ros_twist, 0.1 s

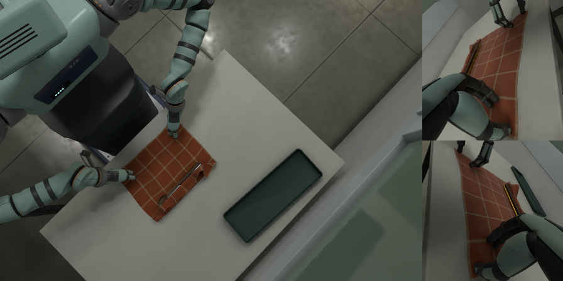R 317 -123 13, 2 2 -100, 73 69 3, 33, tips 12 16 104, 18 62 105, 3 62 105. L 321 121 13, 2 -2 -100, -69 73 -3, 35, tips 12 -14 104, 18 -62 105, 4 -62 105. Base. Camera 580 39 1451, -9 9 -99, 72 70 0

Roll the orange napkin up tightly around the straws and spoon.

right_twist: {linear: {x: 0.009, y: 0.008, z: -0.002}, angular: {x: 0.03, y: -0.03, z: 0.00}}
right_gripper: {position: 0.025}
right_thumb: {thumb_x: -0.001, thumb_y: 0.011, thumb_z: 0.000}
right_index: {index_x: 0.000, index_y: -0.020, index_z: 0.000}
right_middle: {middle_x: 0.000, middle_y: -0.018, middle_z: 0.000}
left_twist: {linear: {x: 0.011, y: -0.011, z: -0.002}, angular: {x: -0.03, y: -0.03, z: 0.00}}
left_gripper: {position: 0.026}
left_thumb: {thumb_x: 0.003, thumb_y: -0.012, thumb_z: 0.000}
left_index: {index_x: 0.000, index_y: 0.020, index_z: 0.000}
left_middle: {middle_x: 0.000, middle_y: 0.019, middle_z: 0.000}
cmd_vel: {linear: {x: 0.000, y: 0.000}, angular: {z: 0.00}}
